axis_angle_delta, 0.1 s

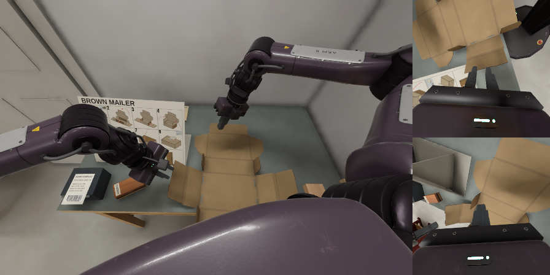R 476 -217 191, 1 34 -94, -3 -94 -34, 0. L 367 22 174, -2 -35 -94, -67 70 -25, 20. Base. Head -20 54. Camera 124 -26 669, 54 -20 -81, -34 -94 0

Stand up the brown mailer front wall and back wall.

right position: 0.0 0.0 0.0
left position: -0.1 -0.1 0.1; rotation: 0.16 0.25 0.95 15.7; gripper: 0.0
base: 0.0 0.0 0.0
